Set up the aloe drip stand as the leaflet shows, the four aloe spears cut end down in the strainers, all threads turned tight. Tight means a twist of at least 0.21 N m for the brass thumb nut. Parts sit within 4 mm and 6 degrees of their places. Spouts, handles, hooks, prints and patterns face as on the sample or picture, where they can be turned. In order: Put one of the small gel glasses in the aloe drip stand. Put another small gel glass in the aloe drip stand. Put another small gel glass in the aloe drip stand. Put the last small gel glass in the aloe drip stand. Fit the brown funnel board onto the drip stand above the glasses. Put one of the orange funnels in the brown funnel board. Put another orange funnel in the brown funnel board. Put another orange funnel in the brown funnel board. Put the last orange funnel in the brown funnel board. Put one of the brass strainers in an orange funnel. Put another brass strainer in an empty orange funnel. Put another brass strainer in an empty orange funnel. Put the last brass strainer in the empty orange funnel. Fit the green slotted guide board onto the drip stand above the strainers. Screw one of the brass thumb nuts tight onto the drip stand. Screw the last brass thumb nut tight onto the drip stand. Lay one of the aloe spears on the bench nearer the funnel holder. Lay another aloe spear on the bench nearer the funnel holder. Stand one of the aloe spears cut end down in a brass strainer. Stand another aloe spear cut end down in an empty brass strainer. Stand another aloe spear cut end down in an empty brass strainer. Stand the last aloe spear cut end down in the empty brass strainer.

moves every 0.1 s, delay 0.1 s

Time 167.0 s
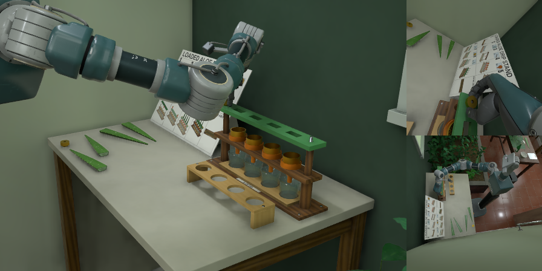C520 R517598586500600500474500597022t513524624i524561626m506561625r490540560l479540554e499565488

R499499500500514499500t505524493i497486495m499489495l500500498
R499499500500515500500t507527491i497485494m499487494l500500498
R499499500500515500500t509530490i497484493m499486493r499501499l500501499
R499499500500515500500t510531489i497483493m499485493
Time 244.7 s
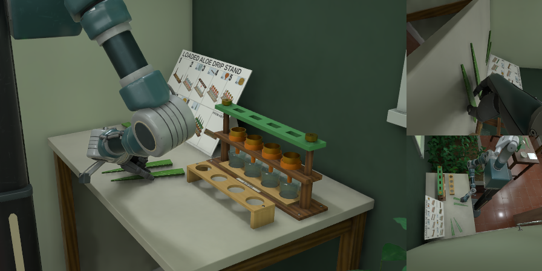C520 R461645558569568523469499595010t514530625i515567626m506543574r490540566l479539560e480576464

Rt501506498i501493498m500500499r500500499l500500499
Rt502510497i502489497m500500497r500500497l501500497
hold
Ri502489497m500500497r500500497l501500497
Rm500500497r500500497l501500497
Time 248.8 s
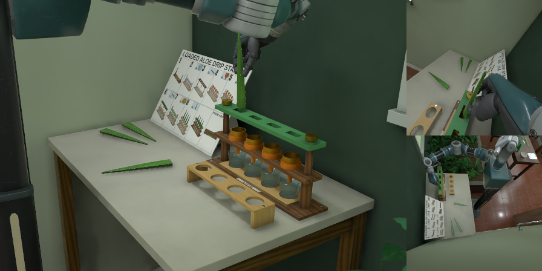C520 R526573573474595483446500584009t514530625i515565625m507543570r490541562l479540556e521523488

hold
hold
R498498501
hold
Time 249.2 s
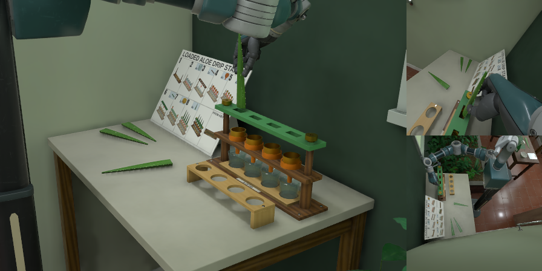C520 R526573573474595483446500584009t514530625i515565625m507543570r490541562l479540556e521523488

hold
hold
R499500500500500501500
hold
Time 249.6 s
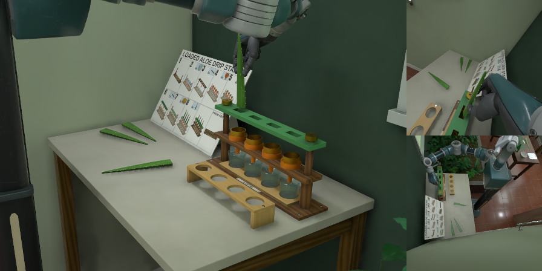C520 R526573573474595483446500584009t514530625i515565625m507543570r490541562l479540556e521523488

R499500499500501502500
R499501498501501503500
R499505498
R499508499500500501500
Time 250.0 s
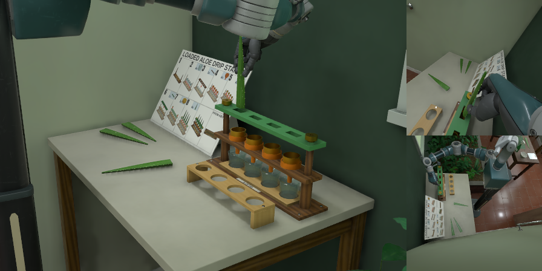C520 R526573573470594484447497585009t514530625i515565625m507543570r490541562l479540556e521524488

R498513500
R498517501
R497523501
R497526500
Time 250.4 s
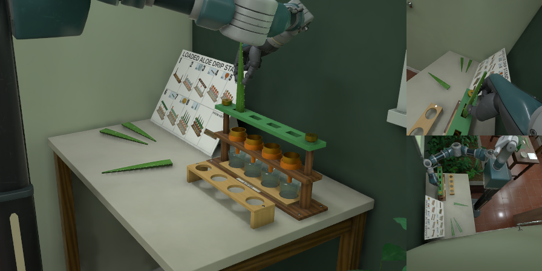C520 R526580573470594484447497585009t514530625i515565625m507543570r490541562l479540556e520527489

R497522499
R498514499
R498507500
hold
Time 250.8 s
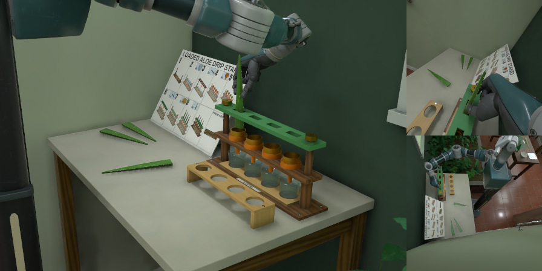C520 R526588572470594484447497585009t514530625i515565625m507543570r490541562l479540556e519532490

hold
hold
R498503500e501497503
R499507500e499500503
R499509500
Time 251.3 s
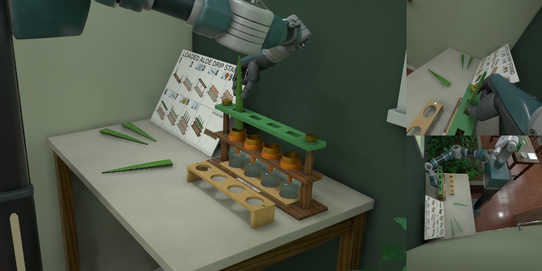C520 R526589573470594484447497585009t514530625i515565625m507543570r490541562l479540556e519532490

R498511500
R498511501
R499510501
R499505500
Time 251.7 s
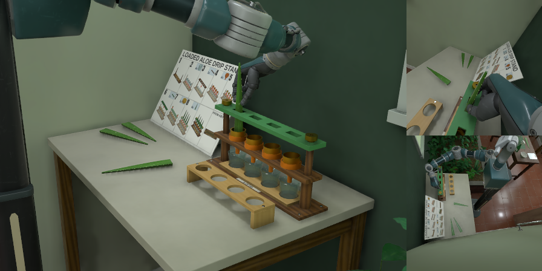C520 R526594573470594484447497585009t514530625i515565625m507543570r490541562l479540556e518534491

hold
hold
hold
Rt500503499i500497500
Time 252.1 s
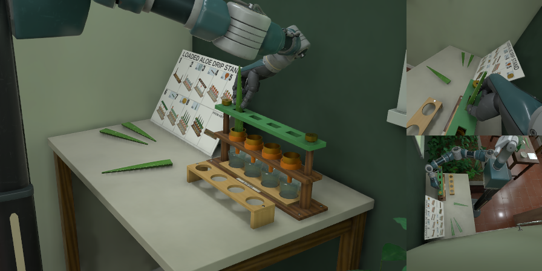C520 R526596573470594484447497585009t514530625i515565625m507543570r490541562l479540556e517534492

Rt500501500i500499500
Rt500499500i500501500
Rt500498500
R498500500t500498500i500502500
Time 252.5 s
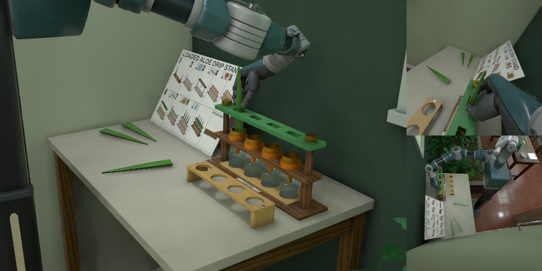C520 R526595573470594484447497585010t514529625i515566626m507543570r490541562l479540556e517534492

Rt500497500i500503500
Rt500493500i500506500m500500501r500500501l500500501
Rt501493500m500500502r500500502l500500502
Rr500499503l500499503
